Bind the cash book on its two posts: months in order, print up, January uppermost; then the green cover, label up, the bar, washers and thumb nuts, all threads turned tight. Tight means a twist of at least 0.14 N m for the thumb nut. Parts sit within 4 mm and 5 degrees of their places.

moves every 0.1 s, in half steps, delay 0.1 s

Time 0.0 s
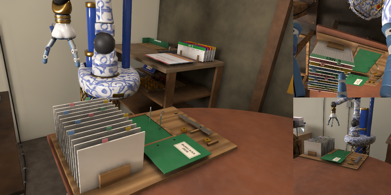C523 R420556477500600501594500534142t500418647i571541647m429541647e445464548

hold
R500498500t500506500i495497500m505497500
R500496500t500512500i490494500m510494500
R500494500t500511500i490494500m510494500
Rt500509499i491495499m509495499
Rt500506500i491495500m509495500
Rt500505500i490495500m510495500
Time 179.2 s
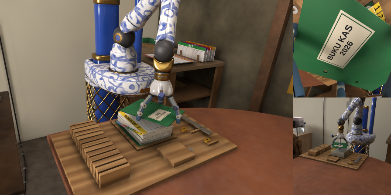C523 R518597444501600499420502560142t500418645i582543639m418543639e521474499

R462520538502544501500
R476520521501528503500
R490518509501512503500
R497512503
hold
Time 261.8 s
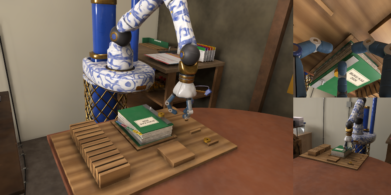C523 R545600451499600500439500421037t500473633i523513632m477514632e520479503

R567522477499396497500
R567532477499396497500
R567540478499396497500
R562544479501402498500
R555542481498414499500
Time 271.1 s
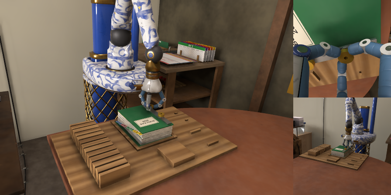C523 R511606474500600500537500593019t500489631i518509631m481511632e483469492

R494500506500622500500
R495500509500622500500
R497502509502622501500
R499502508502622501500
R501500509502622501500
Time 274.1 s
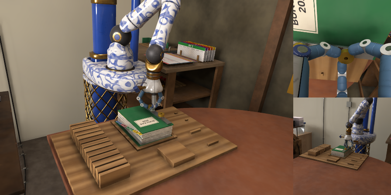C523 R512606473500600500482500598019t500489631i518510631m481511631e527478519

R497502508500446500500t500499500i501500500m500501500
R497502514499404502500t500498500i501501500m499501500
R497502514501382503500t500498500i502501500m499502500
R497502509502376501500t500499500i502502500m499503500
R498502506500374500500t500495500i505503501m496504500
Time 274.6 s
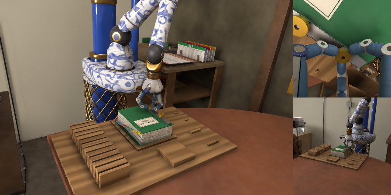C523 R512606475500600500425500566025t500484632i519511631m479511632e523475517

R498500506500374500500t500487500i507504501m494504501
R498500506500374500500t500486500i505503501m496503501
R499498502500376500500t500489500i502501500m499501500
R500498500500378500500t500498500i500500501m501499500
R500498500500378500500m501499500
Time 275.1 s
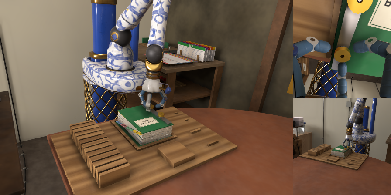C523 R512606476500600500408500462044t500469632i525514632m474515632e513470511

R500500500500378500500t500503500
R500500500500378500500
R500500500500378500500
R500498500500380500500
R500498500500380500500
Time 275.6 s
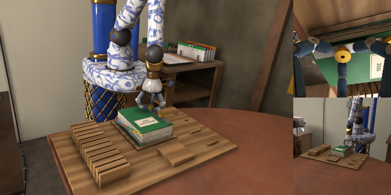C523 R512606476500600500493500400041t500471632i525514633m475514632e505468505

R500500500500380500500
R500500500500378500500
R498500499500378500500e479500487
R498500499500378500500
R500500500500380500500
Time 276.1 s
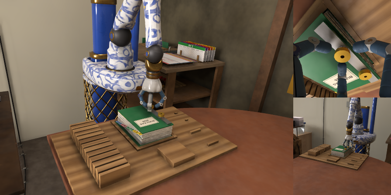C523 R512606476500600500585500448041t500472632i525514633m475514632e498467501

R500498500500380500500
R500498500500378500500
R500500500500378500500
R500500500500380500500
R500500500498380499500
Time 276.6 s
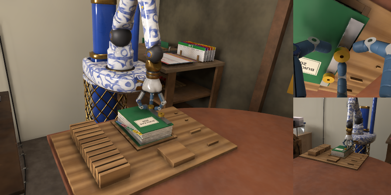C523 R512606476500600501585500553041t500472632i525514633m475514632e491468496

R500500500498380499500
R500500500500378500500
R499498497500380500500t500503501i497499500m502499500
R500498500498380499500t500505501i495498500m504498500
R500500500498378499500m504498500
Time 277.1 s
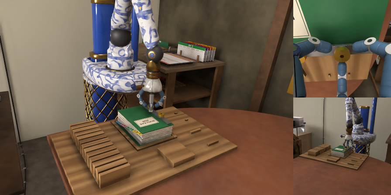C523 R512606475500600500492500600039t500473633i524514633m476514632e482469491

R500500500500378500500t500504500i495497500m504498500
R500500500500388500500t500503500i496497500m504498500
R500500500500430500500t500503500i496497500m504497500
Rt500503500i495497500m504497500
Rt500504499i499500499m504497500
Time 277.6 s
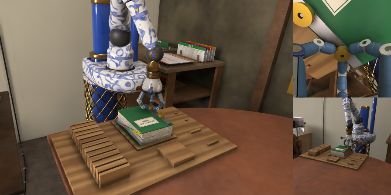C523 R512606476500600500419500559026t500479633i518510633m482510632e474472486

Rt500504499i500500499m500501500
Rt500500499i497498498m502499499
Rt500502497i493495496m506497496
R500500500500508500500t500503497i491495495m507495495
R500500500500550500500i492496496
R501498498500594500500
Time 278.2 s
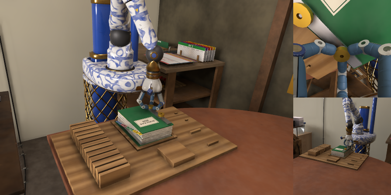C523 R512606476500600500423499563022t500480632i516509632m484510632e474472486

R503498499500618500500t500504498i493496496m507496496e542484525
R501498498500622500500t500505497i492495495m508495495
R501498498500622500500i491495495
R499498497500622500500
R499498497500622500500
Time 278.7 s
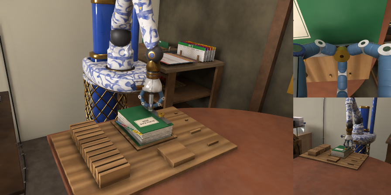C523 R512606476500600500516500599022t500481632i516509632m484510632e483469492

R498498499500622500500m508494495
R498498499500622500500
R498498499502622501500
R498500499502622501500
R497500501500622500500
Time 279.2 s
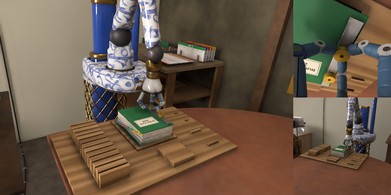C523 R512606476500600500595500530022t500481632i516510633m484510632e491468496

R497498501500622500500
R497498501500622500500
R497500501503622499500
R497500503501622498500
R497498503500622500500
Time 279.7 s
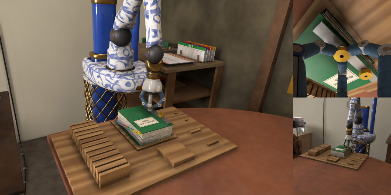C523 R512606475500600500570500429021t500481632i516509633m484510632e498467500

R499498504502622501500
R499500504502622501500
R499500504500622500500
R501500504500622500500
R501500504501622498500
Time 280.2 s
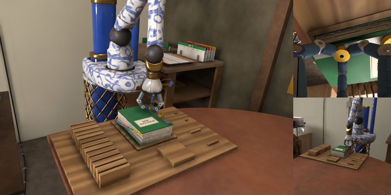C523 R512606475500600500469500405021t500481632i516509633m484510632e505468505

R501500503503622499500e538510526
R501500503502622501500
R501500503500622500500
R501500503500622500500
R502500501500622500500
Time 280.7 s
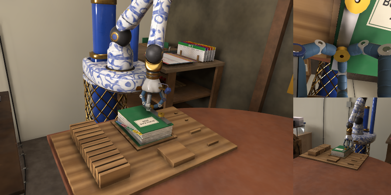C523 R512606476500600500401500485021t500481632i516509633m484510632e514471511

R502500501502622501500
R502500501500622500500
R503500499500622500500
R501500498500622500500t500504498i491494494m508493494
R501500498502614501500
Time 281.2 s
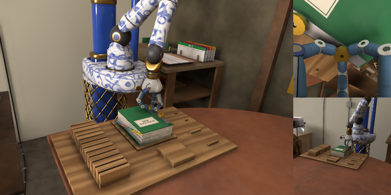C523 R512606476500600500442500581021t500481632i516509633m484510632e523475517

R501500498500574500500
R501500498500528500500
hold
hold
Rt500502499i495497497m504497497
R501500498500488500500t500499500i499500500m501500500
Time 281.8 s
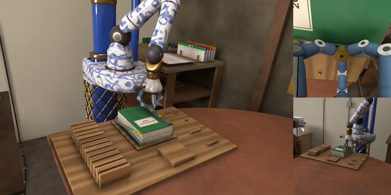C523 R512606476500600500482500598021t500480632i516509632m484509632e527478520

R501498498500446500500i501500500m499500500
R501498498500404500500t500498500i501500500m499501500
R500500500500380500500t500498500i502500500m498501500
R500500500500376500500t500497500i502500500e472484478
R500500500500378500500t500493500i508504499m494504500
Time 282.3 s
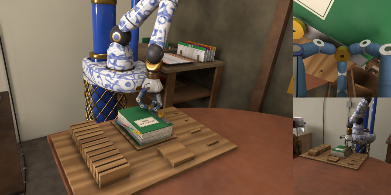C523 R512606475500600500432500573026t500478632i518511633m482510632e522474517

R500498500500378500500i507504499
R498500499500378500500m495503500
R499500502500378500500i502501500
R499500502500378500500
R500498500500380500500
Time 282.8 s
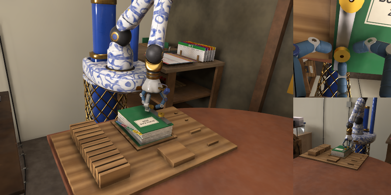C523 R512606475500600500402500483040t500472632i525514632m476514632e514471511

R500498500500380500500
R500498500500378500500
R500500500500378500500
R500500500500380500500
R500500500500380500500
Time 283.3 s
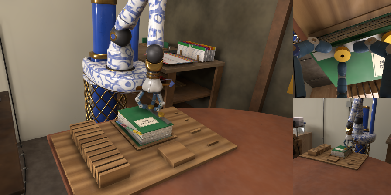C523 R512606476500600500482500402041t500471632i525514632m475514633e506468506

R499500502500380500500
R500500500500380500500
R498498499500378500500
R498498499500378500500
R498500499500380500500
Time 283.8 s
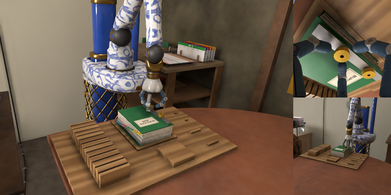C523 R512606476500600500579500439041t500471632i525514632m475514633e498467501

R500500500500380500500
R500500500500380500500
R500500500500378500500
R500500500500378500500
R500500500500380500500
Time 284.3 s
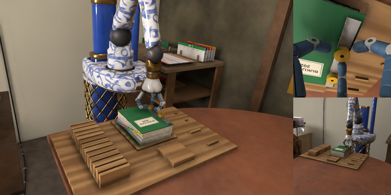C523 R512606476500600500590500543041t500471632i525514632m475514633e491468496

R500500500498380499500
R500498500498380499500e475504485
R500498500500380500500t500504500i498499500m502499500
R500500500500380500500t500506500i496498500m504498500
R500500500500378500500
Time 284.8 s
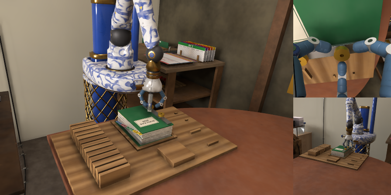C523 R512606476500600500503500600040t500472632i525514632m476514633e483469492

R500500500498378499500t500504500i496498500m504498500
R500500500498388499500i496498500m504497500
R500500500500430500500t500502500i496497500m504497500
Rt500502500i496497500m504497500
Rt500503500i496497500m504498500
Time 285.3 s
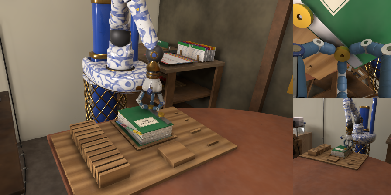C523 R512606476500600500420500560027t500478632i519511632m481511633e475472487

Rt500503500i498499500m500501500
Rt500499500i498499499m502499499
R500500500500502500500t500502498i495497496m506497496
Rt500504496i492495494m509495494
R500500500500508500500t500504498i494497496m507496496
R500500500500548500500
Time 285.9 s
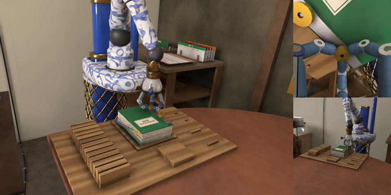C523 R512606476500600500419500559023t500480632i517509632m484509632e475472486

R503498499500594500500i494497497
R503498499500618500500i493497496
R501498498500622500500t500504498i492497496m507496496
R500500500500622500500t500505497i491496495m508495495
R500500500500622500500
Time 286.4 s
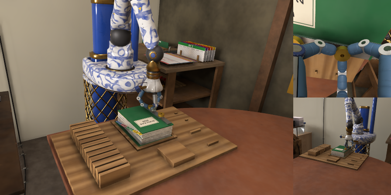C523 R512606476500600500484500599022t500480632i517509632m484509632e481469490

R500498500500622500500
R500498500502622501500e533494522
R502500501503622499500i491496495
R500500500500620500500
R500498500500620500500
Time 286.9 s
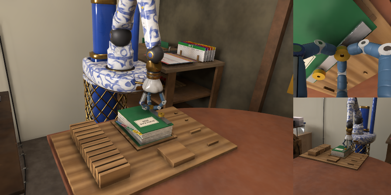C523 R512606475500600500581500559022t500480632i517509632m484509632e490468495

R500498500500622500500
R500500500500622500500
R500500500502620501500
R500500500502620501500
R500500500500622500500
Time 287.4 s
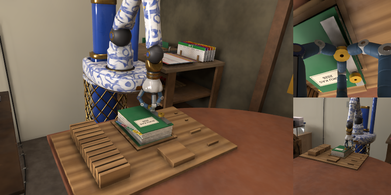C523 R512606475500600500589500455022t500480632i516508632m484508632e497468500

R502500501500622500500
R500500500500620500500
R500500500500620500500
R502500501500620500500
R502500501500622500500
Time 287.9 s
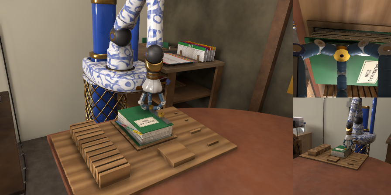C523 R512606475500600500501500400022t500480632i516509632m484508632e504468504

R502500501500622500500
R500500500500622500500
R500500500500620500500
R500500500500620500500
R502500501500620500500e543516530
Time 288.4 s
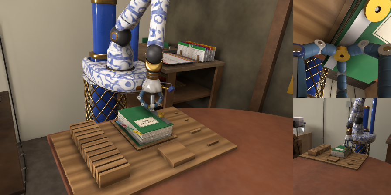C523 R512606476500600500411500454022t500480631i516509632m484509632e512470509

R502500501500622500500
R500500500500622500500
R500500500500622500500
R500500500502622501500
R500500500502622501500
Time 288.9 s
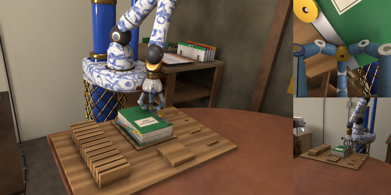C523 R512606476500600500419500558022t500481631i516509632m484509632e522474516

R500500500500614500500
R500500500500572500500
R500500500500528500500
hold
hold
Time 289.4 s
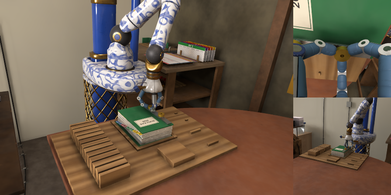C523 R512606476500600500482500598021t500481631i516509632m484509632e527478520

R500500500500496500500t500503498i493497496m506497496
R500500500500488500500t500501500i497499499m502499499
R500500500500450500500t500499500i501500500m499500500
R500500500500408500500t500499500i501500500m499501500
R500500500500386500500t500498500i502500500m499501500e473484480
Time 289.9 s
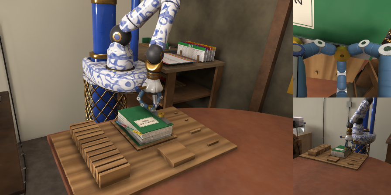C523 R512606476500600500467500595023t500480632i517510632m483509632e526477519

R500500500500382500500t500497500i502501500m499502500
R500500500500380500500t500494500i505502500m495504500
R500500500500380500500t500494500i507504499m494504500
R500498500500382500500i505503500
R500498500500382500500t500498501m497502500
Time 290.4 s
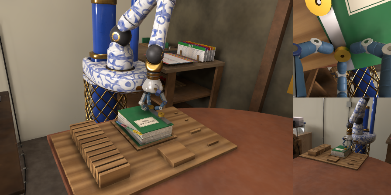C523 R512607476500600500402500518035t500474632i522512632m479512632e518472514

R500500500500382500500
R500500500500382500500
R500498500500382500500
R500498500501382498500
R500500500501382498500
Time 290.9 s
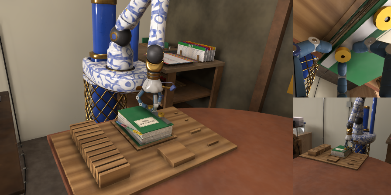C523 R512607476499600500437500422040t500472633i525514632m476514632e510469508

R499500502500382500500
R500500500500382500500
R500498500500382500500
R498500499500382500500
R498500499500382500500
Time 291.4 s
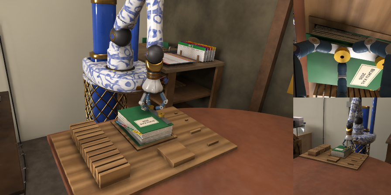C523 R512607476500600500538500408040t500472633i525514632m476514632e501468503

R500500500500384500500
R500498500500384500500
R499500502500382500500
R498500499500382500500
R498500499500382500500
